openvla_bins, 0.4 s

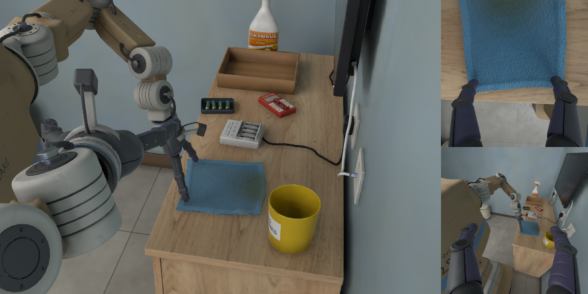R -130 -25 626, -6 -29 96, 100 -1 6, 126, tips 0 -74 146, 0 74 147. L -74 70 1270, 31 79 54, -11 59 -80, 126, tips 0 73 147, 0 -74 147. Camera 1633, 1 -81 -59

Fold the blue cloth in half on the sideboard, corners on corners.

128 128 128 128 128 128 255 128 128 128 128 128 128 128 113 116 128 128 128 255 128 129 128 128 128 128
